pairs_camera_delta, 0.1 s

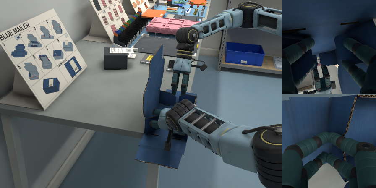R 143 -1 1179, -14 99 8, -23 5 -97, 0, tips 19 -5 130, 19 4 129, -19 1 127, -19 -7 131. L 84 96 1010, -10 18 98, -96 -28 -5, 42, tips 19 29 131, 19 -29 131, -19 -29 131, -19 30 131. Base. Camera 592, 4 -88 -47

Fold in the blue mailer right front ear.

R: position x=-10 y=+14 z=-28 rotation rx=+2.8 ry=+0.7 rz=+0.0 thumb thumb_x=+0 thumb_y=+14 thumb_z=-8 index index_x=+0 index_y=-20 index_z=-12 middle middle_x=+0 middle_y=-17 middle_z=-10 ring ring_x=+0 ring_y=+23 ring_z=-15 | L: position x=-2 y=+5 z=+2 rotation rx=+0.0 ry=+0.3 rz=-0.2 grip=+22 thumb thumb_x=-1 thumb_y=+7 thumb_z=+1 index index_x=+0 index_y=-15 index_z=+1 middle middle_x=+0 middle_y=+3 middle_z=+0 ring ring_x=+0 ring_y=-2 ring_z=+0 | base forward=+0 left=+0 turn_left=+0.0
